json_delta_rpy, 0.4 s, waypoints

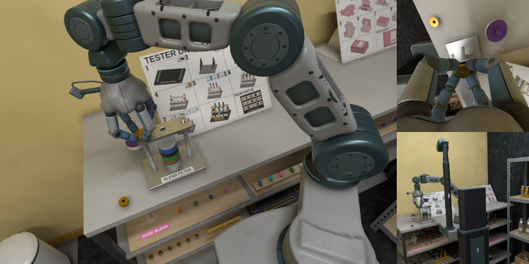R 400 314 182, 0 0 -100, 63 -78 0, 25, tips 0 -22 158, 22 0 158, 0 22 158, -23 0 158. Base. Camera -35 208 553, 72 -7 -69, -20 -97 -11

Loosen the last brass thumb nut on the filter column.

{"arm": {"position": {"x": 0.1, "y": 0.0, "z": -0.9}, "rotation": {"roll": 0.0, "pitch": 0.0, "yaw": 40.7}, "grip": 0.05, "thumb": {"thumb_x": 0.0, "thumb_y": 6.7, "thumb_z": -4.2}, "index": {"index_x": -11.4, "index_y": 0.0, "index_z": -6.0}, "middle": {"middle_x": 0.0, "middle_y": -9.6, "middle_z": -5.6}, "ring": {"ring_x": 10.3, "ring_y": 0.0, "ring_z": -5.4}}, "base": {"forward": 0.1, "left": 0.0, "turn_left": 0.0}}
